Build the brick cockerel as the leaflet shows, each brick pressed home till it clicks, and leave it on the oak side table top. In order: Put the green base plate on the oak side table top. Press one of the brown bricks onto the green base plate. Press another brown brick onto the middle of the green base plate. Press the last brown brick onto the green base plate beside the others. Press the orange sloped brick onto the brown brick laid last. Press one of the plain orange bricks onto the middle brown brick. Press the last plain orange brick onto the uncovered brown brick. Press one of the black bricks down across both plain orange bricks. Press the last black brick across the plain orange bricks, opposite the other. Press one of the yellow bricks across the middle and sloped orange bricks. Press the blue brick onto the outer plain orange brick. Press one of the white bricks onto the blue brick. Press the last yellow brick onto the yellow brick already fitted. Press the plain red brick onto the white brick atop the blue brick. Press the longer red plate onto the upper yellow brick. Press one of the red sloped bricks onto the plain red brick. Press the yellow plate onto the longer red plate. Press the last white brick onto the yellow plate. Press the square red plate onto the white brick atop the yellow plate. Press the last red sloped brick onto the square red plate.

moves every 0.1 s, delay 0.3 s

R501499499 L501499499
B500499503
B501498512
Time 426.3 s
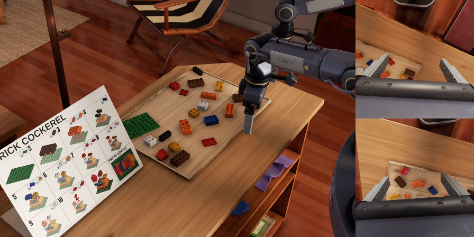C539 R586714581500600500466500406110e657627565 L555705506500600500466500406110e598626444

B503496524
L500500499 B504494536
B505493547
B506491557
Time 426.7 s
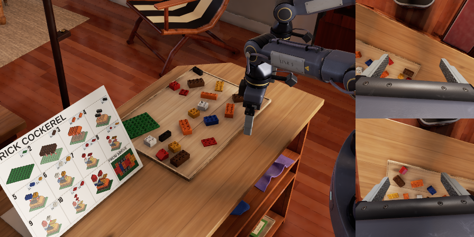C539 R584714580500600500468500405110e656627565 L554705504500600500468500405110e599626444

B507490565
B507489571
B508488577
B508488577
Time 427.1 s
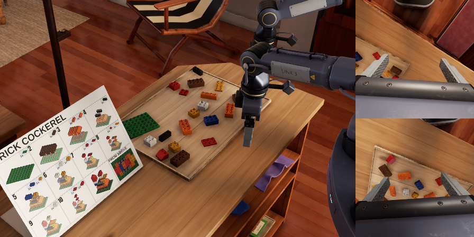C539 R571714573500600500480500402110e644627567 L550705494500600500480500402110e603626439

B509488580
B508488577
B508488573
B507489568
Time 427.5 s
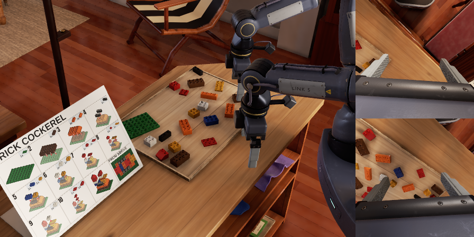C539 R548714554500600500505500400110e623627566 L548705472500600500505500400110e611626433

B506490561
B505492552
B505494541
B504495531
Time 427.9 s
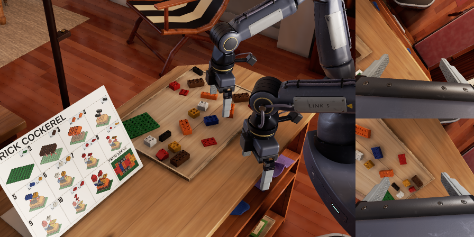C539 R533714534500600500526500403110e603627561 L550705454500600500526500403110e620626428

B502497518
hold
hold
hold
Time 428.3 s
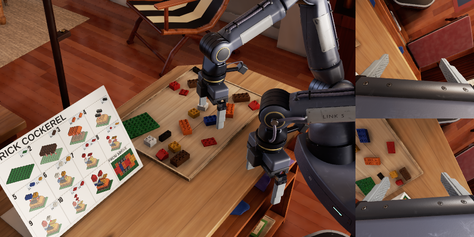C539 R526714521500600500537500407110e592627556 L553705444500600500537500407110e626626427

hold
R492505508500499500500
R482512516500498500500
R473518524500498500500
